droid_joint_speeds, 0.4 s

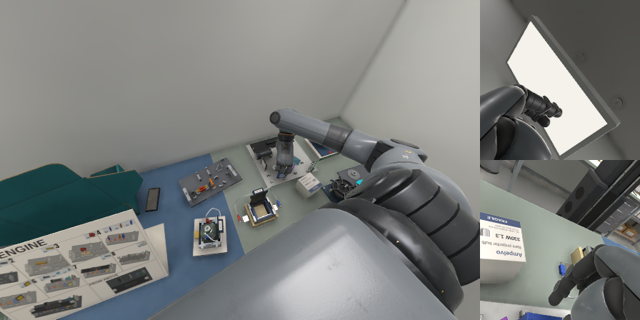R joints 12 62 -26 90 91 -101 -127, 384 -412 927, 0 0 -100, -79 61 0, 9, tips 17 28 124, 25 63 125, 6 43 74, -13 40 66. L joints 26 32 40 135 -141 19 -77, 368 298 1714, 26 -60 76, -39 -78 -48, 96, tips 17 13 122, 29 -106 123, 6 -107 125, -18 -107 121. Torso joints 830. Base. Head -30 54. Camera 113 -37 1575, 51 -29 -81, -50 -87 0

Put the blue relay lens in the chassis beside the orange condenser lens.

[0.03, -0.08, -0.06, -0.11, -0.07, 0.04, -0.06, 0.93, 0.000, 0.007, 0.000, -0.001, -0.001, 0.000, 0.000, 0.000, 0.000, 0.000, 0.000, 0.002, 0.00, 0.00, 0.00, 0.00, 0.00, 0.00, 0.00, 0.00, 0.000, 0.000, 0.000, 0.000, 0.000, 0.000, 0.000, 0.000, 0.000, 0.000, 0.000, 0.000, 0.000, 0.000, 0.000, 0.000, 0.00, 0.00]
